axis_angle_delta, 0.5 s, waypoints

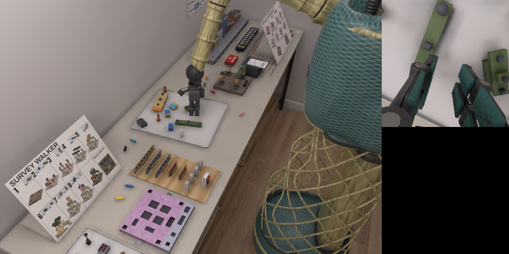R 696 -59 74, 0 -1 -100, 26 -97 1, 34. Base. Camera 292 1290 1188, 23 -72 -66, -95 -30 1

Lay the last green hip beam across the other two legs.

position: 1.9 4.4 -1.7; rotation: 0.06 -0.02 -1.00 7.5; gripper: 3.7
base: 0.0 0.0 0.0
